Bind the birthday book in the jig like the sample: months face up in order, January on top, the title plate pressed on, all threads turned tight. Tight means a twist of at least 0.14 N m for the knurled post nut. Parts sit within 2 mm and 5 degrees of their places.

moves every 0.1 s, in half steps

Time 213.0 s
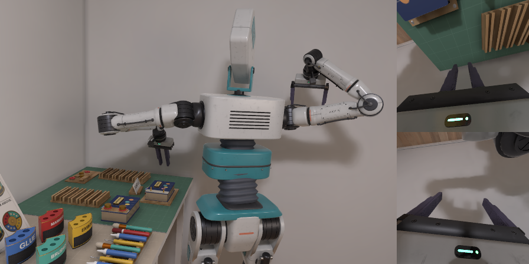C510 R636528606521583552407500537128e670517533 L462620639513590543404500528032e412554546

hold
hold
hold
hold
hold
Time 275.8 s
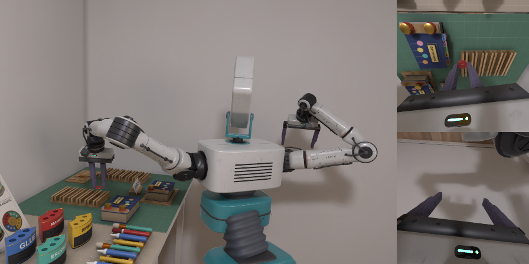C510 R629574603512582555403500523128e673564537 L405621545501597524400499505029e447546467

L571500524500562497500e488522494
L571500521502562499500
L573500522500562500500
L571500524500560500500
L570500522499560498500
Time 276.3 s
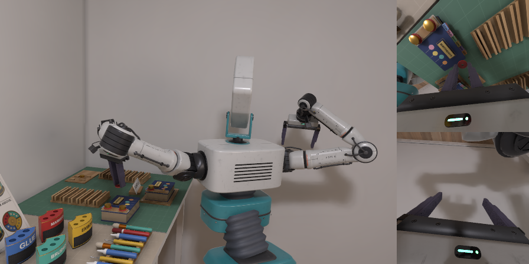C510 R629574603513583555403500523128e673564537 L425621551514597519420500560029e443552467

L571500521500562497500
L571500521500562497500e465522524
L570500519500560500500
L570500519500560500500
L566500520502558499500
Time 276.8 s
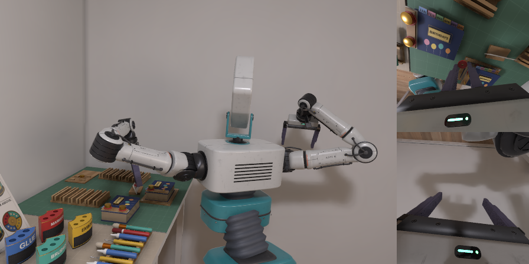C510 R629574603513582555403500523128e673564537 L445621556522597508468500595029e432560475

L551502517500546497500
L536502510499532498500
L529500508499526498500
L526500508502524499500e477532535
L529500508502524499500e491492527
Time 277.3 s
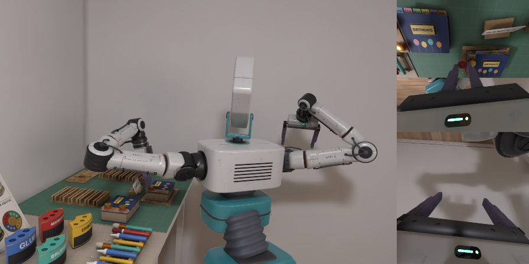C510 R628574603513582555403500523128e673564537 L455621559524597501498500600029e422572486

L536498510500530500500e505436524
L543500513500538500500e514410532
L545500516502542499500
L551500517502548499500
L553504517500554497500
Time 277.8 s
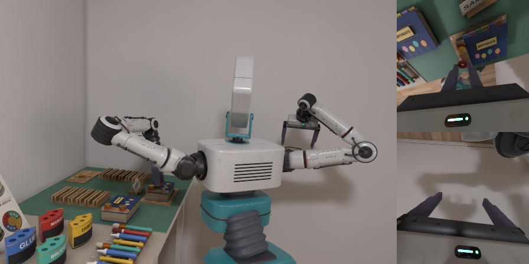C510 R628574603513582555403500523128e673564537 L467621563522597490538501593029e425551497

L540514512500546497500
L518520507502530499500
L504514502502514499500
L500506500
hold
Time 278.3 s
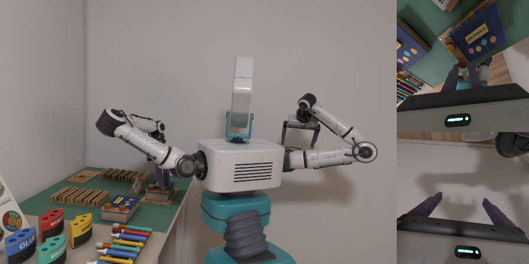C510 R629574603513582555403500523128e673564537 L471624564520597486555500583029e426545506

hold
hold
L501502502
L501506502
L501510502
L500514500
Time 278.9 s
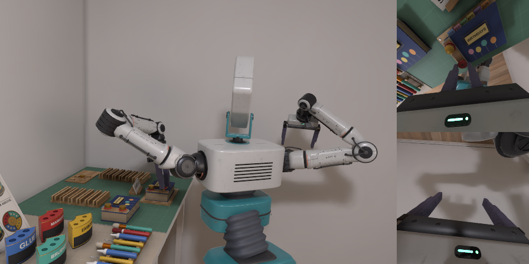C510 R629574603512582555403500523128e673564537 L471626564520597486555500583029e426545507

L500518500
L500518500
L500512500
hold
hold
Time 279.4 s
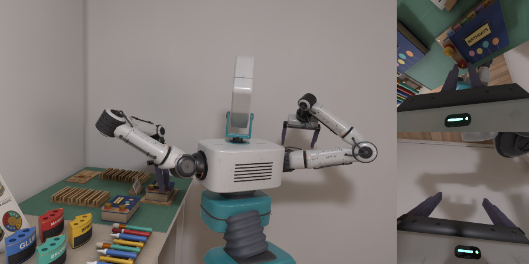C510 R629574603512582555403500523128e673564537 L471629564520597486555500583029e425546507

L500500500500500500512
hold
hold
hold
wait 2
L500480500
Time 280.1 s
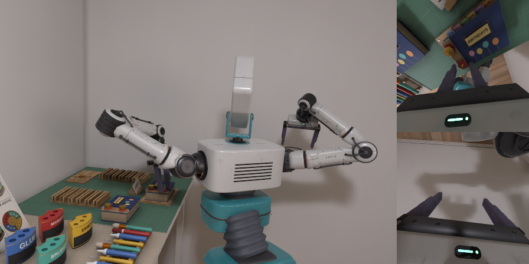C510 R629574603512582555403500523128e673564537 L471629564520597486555500583041e425546507

L498458501500498500495
L494444505500482497500
L486438511499464496500
L469450522498452494500
L453468531495444494500
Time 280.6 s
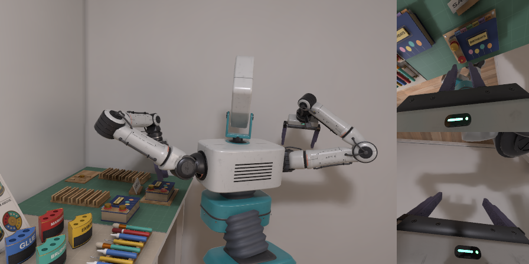C510 R629574603512582555403500523128e673564537 L467615567526596492534499594036e426547501

L442486537497442492500e498510484
L436496539500442493500
L435500540501442494500
L436502542501442494500
L436500542501444494500
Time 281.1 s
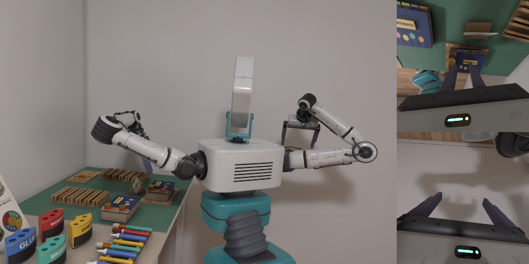C510 R629574603512583555403500523128e673564537 L450613577534594508478500597036e425551497

L433500541502444496500
L432500542502442496500e502500493
L432500542504442495500e504496495
L432498542505442496500e504496495
L430498541506442498500e505494496
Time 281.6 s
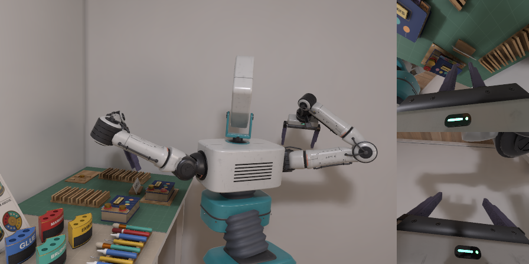C510 R629574603512582555403500523128e673564537 L431613589529592528429501571036e425552496

L430500541506442498500e504492499
L430500541508442497500e505488504
L428500540508442497500
L428498540507442500500
L426498539507442500500
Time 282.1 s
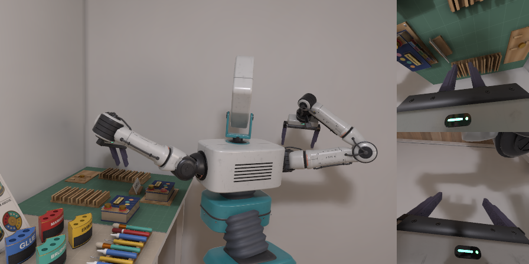C510 R629574603512582555403500523128e673564537 L413613599513589544404501528036e427548498

L427498536507442500500e514464527
L427500536507442502500e518458537
L425498537508442504500e521456547
L426498534508442504500
L424498533507442502500e516470561
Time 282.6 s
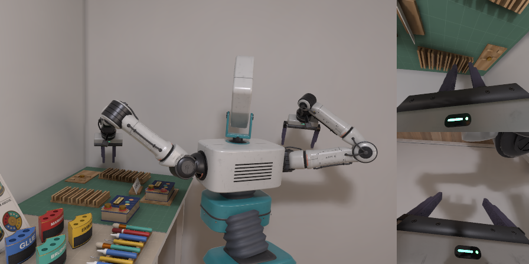C510 R629574603513582555403500523128e673564537 L393612610486585550404500473036e431537510

L426500532507442502500e507488562
L426500532506442505500e504496565
L426498532506442508500e502502572
L425498530505442506500e501510577
L425498527505442506500e501522583
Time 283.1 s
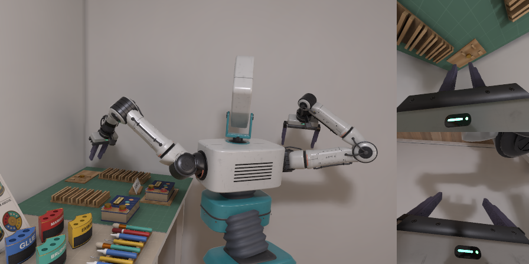C510 R629574603512582555403500523128e673564537 L370612619455581536437499423036e432537530

L427498526506440508500e499536587
L431498525505440509500e499550591
L435498524503444508500e503564596
L449498519502458506500e501568580
L466500511501472504500e497564552
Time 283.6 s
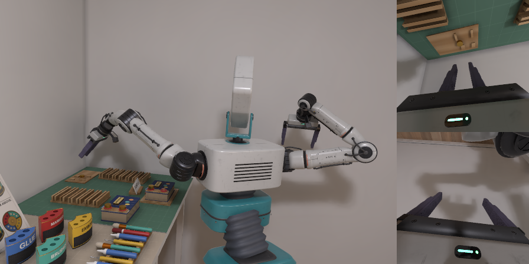C510 R629574603512582555403500523128e673564537 L353612626438578511483500401036e432552554

L480500503501486504500e495540524
hold
L498496501501500502500
L500496500
L500500500
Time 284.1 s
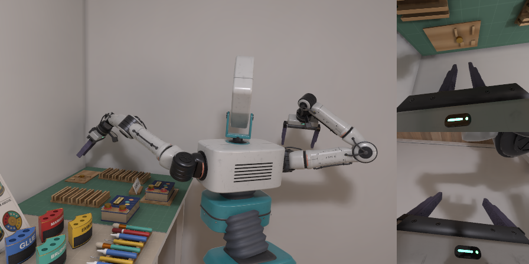C510 R629574603512582555403500523128e673564537 L350612627436577507490500401036e432557558

R500510500e500508500 L500510500e499510498
R500524500e500524500 L500526500e500526500
R500538500e500540500 L500540500e500540500
R500548500e501548502 L500548500e500546500
R500556500e504552502 L500554500e497546500
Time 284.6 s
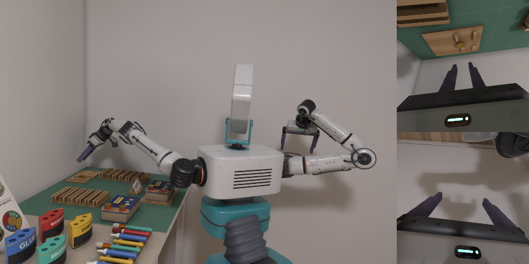C510 R629583603512583555403500523128e674572538 L350620627436577507489500401036e432565557

R500548500e503546500 L500548500e498542501
R500542500e500540500 L500542500e500540500
R500538500e499538498 L500536500e500540500
R500528500e496532498 L500528500e501538502
R500512500e496516498 L499514498e500524500
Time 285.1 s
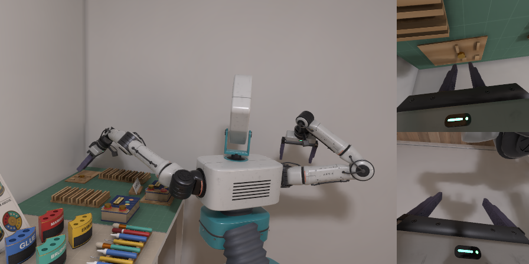C510 R629594603512582555403500523128e674583538 L350631627436576507489500401036e432576557

L500502500e501506502
hold
hold
hold
L500520500
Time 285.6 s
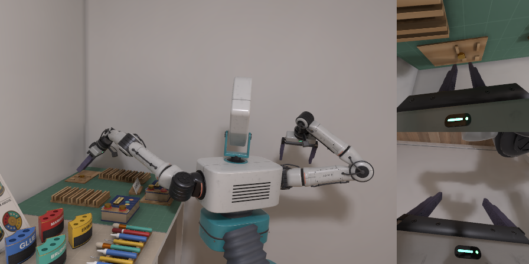C510 R629594603513582555403500523128e673584537 L350632627436576507489500401036e432577558

L501536502
L500538500
L500528500
L500516500
L500506500499500498500
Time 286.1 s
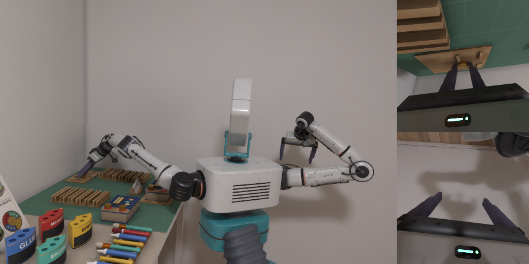C510 R629594603513582555403500523128e673584537 L350639627436577507489500401036e431579558

hold
L501500502500500500464
L500500500
hold
hold
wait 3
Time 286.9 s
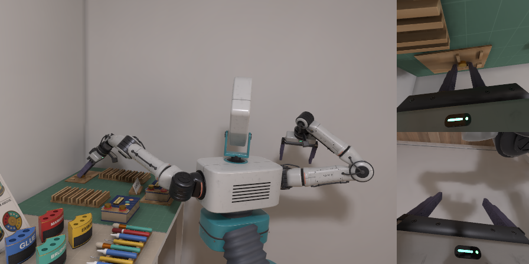C510 R629594603512582555403500523128e673584537 L350639627436577507489500401036e431579558

hold
hold
hold
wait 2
L500474500
L501444502500504500500
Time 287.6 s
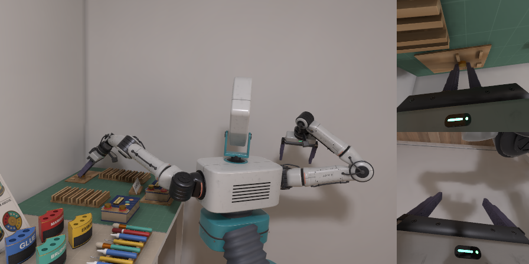C510 R628594603513583555403500523128e673584537 L350638627436577506489500401023e431579558

L510424500502522499500
L521422494500540500500
L543438484500554500500
L566462477499562498500
L579482472500566497500
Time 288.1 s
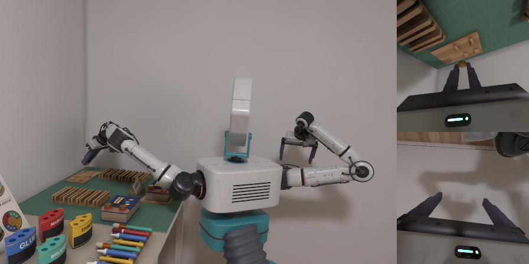C510 R629594603513583555403500523128e673584537 L359620624443577531452499412023e426568533

L587496469500566497500
L592502465499566498500
L592502465499568498500
L593502464499568498500
L594502461499568498500
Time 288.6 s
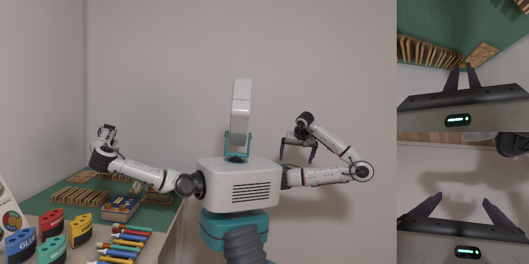C510 R629594603512583555403500523128e673584537 L384619614473576559409500459023e419582503

L592502459499568498500
L594504458499568498500
L594504455499568498500
L593502454498568497500
L595500453498568497500
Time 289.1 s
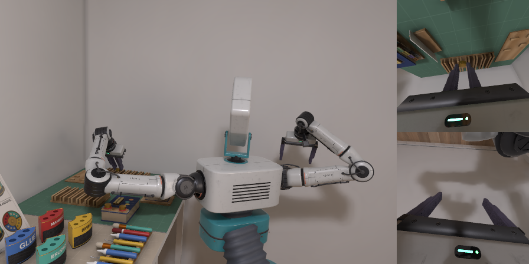C510 R629594603512583555403500523128e673584537 L408619604509576564401499516023e418597493

L593500451499568498500
L592502449499568498500
L591502448499568498500
L590502446496568498500
L589500445497568500500
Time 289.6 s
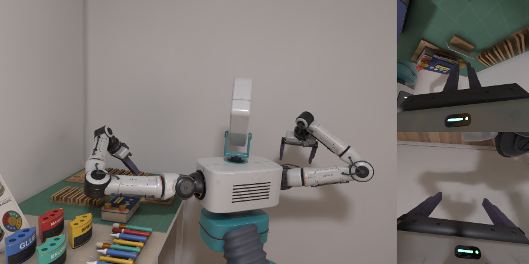C510 R629594603513582555403500523128e673584537 L436619589549577542435499576023e418597494

L587500443499568498500
L586500444499568498500e497474520
L584500445499568498500e498468524
L583500444499566498500
L579498445499566498500
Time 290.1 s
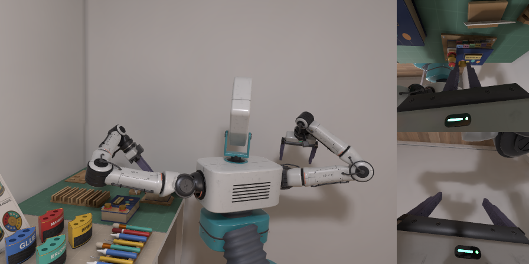C510 R629594603513582555403500523128e673584537 L459619573564577503495500600023e418588499

L573500447499566498500
L554512461502552499500
L530524477502532499500
L511520489499516498500
hold
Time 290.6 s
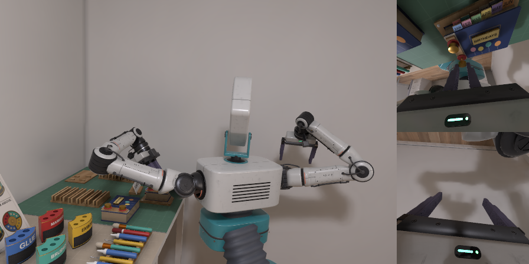C510 R629594603513582555403500523128e673584537 L472622564560576477536500593023e419581506

hold
hold
hold
hold
L500504500503500500500
L500508500
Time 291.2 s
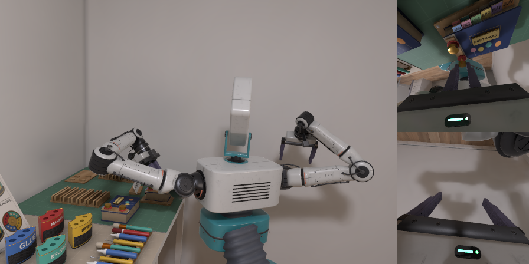C510 R629594603512582555403500523128e673584537 L472623564560577477536499593023e419581506

L500510500
L500512503
L500510503
L500508500
hold
hold
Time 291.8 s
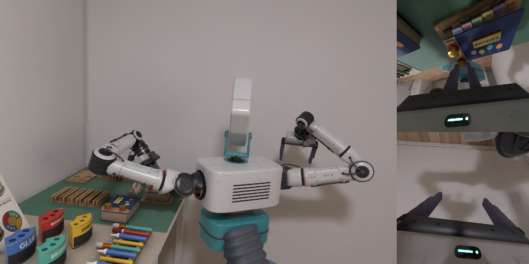C510 R629594603512582555403500523128e673584537 L472625564560576477536499593023e419582506

L500500500
hold
hold
hold
L500500500500500500513
hold
L498502501
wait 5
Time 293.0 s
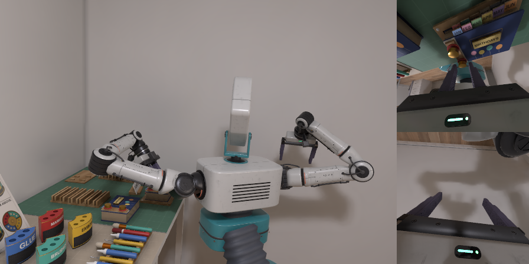C510 R629594603513582555403500523128e673584537 L472626564560577477536499593036e419582506

L500488500500500503500
L500478500502498506500
L498474501505494514500
L498478501507488522500
L498486501509478531500
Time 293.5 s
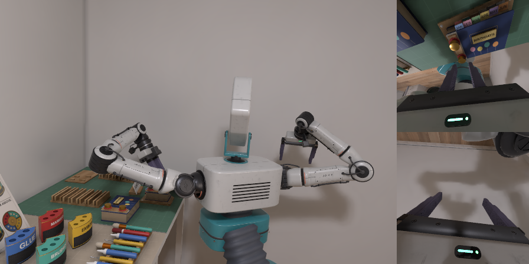C510 R629594603513583555403500523128e673584537 L471620564550585485529500596036e420579504

L496494501509470538500
L494500502506458541500
L496502501502446542500
L496502501498434540500
L496502501492426536500
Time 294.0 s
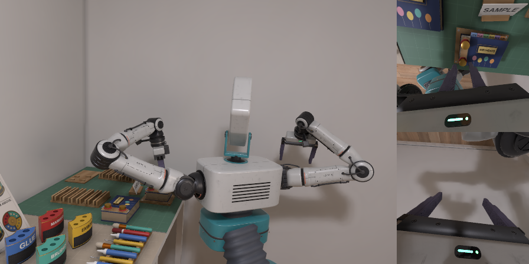C510 R629594603513582555403500523128e673584537 L470620565516599503479500598036e424573498

L497504502489416529500
L498502501489408521500
L498500501491402512500e534450504
L500500500494398505500
L499502498497396500500
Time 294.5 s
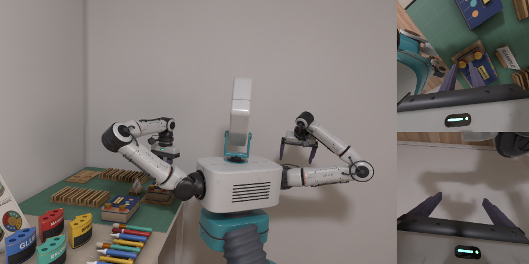C510 R629594603513582555403500523128e673584537 L470621565500600500414500552036e434557499

L500500500500396500500
L500500500500396500500
L500500500500396500500e521482491
L500500500500396500500e503498500
L500500500500396500500e495504504
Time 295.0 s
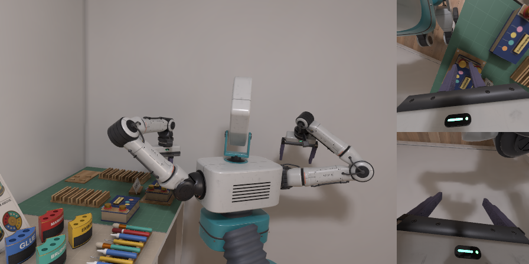C510 R629594603513582555403500523128e673584537 L470621565500600500410500456036e440551496

L500500500500396500500e497504502
L500500500500396500500e503498500
L500500500500396500500e500500500
L500500500500396500500e498502501
L500500500500398500500e498502501
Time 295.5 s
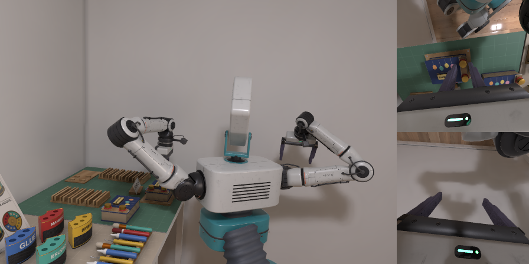C510 R629594603513582555403500523128e673584537 L469621565500600500498500400036e440552496

L500500500500402500500e498502501
L500500500500416500500e502498499
L500500500500432500500
L500500500500450500500
L500500500500466500500
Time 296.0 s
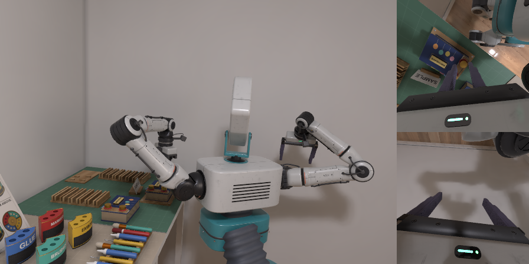C510 R629594603513583555403500523128e673584537 L469621565500600500560500420036e442549495

L500500500500482500500
hold
hold
hold
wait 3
L502514499
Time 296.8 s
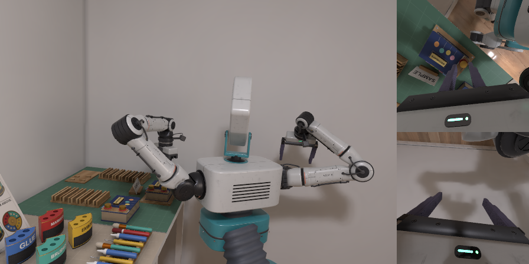C510 R629594603512582555403500523128e673584537 L470621565500600500564500423036e444549495

L502526499
L502528499499500498500
L502524499
L502514499
hold
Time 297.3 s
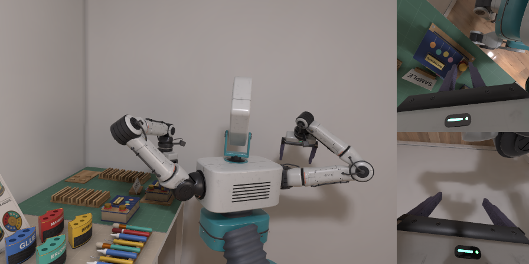C510 R629594603512582555403500523128e673584537 L470627565501600500564499423036e442549496

hold
L500500500500500500483
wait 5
L500500500500500500495
hold
hold
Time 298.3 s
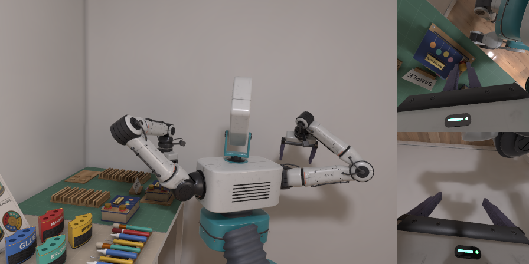C510 R629594603513582555403500523128e673584537 L470627565501600500564499423024e442549496

L500500500500544500500
L500500500500588500500e458536514
L500500500500604500500
L500500500502604499500
L500500500500604497500
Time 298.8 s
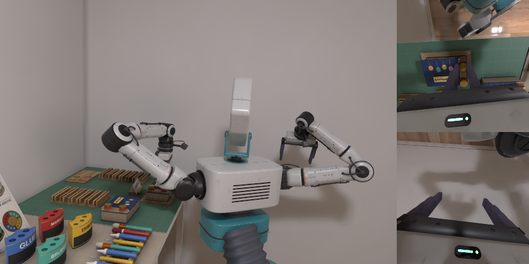C510 R629594603512582555403500523128e673584537 L470627565500600500486500401024e434557499

L500500500499604498500
L500500500500604500500
L500500500500604500500e477528515
L500500500500602500500
L500500500502602499500
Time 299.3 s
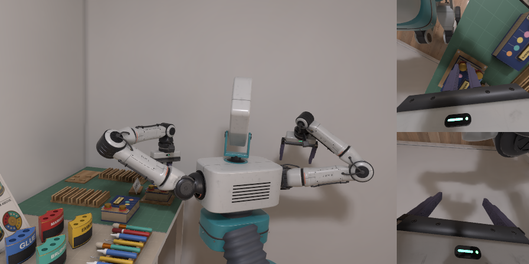C510 R629594603512582555403500523128e673584537 L470627565500600500410500457024e428564503

L500500500502604499500
L500500500499604498500
L500500500499604498500e487518515
L500500500500604500500
L500500500502604499500
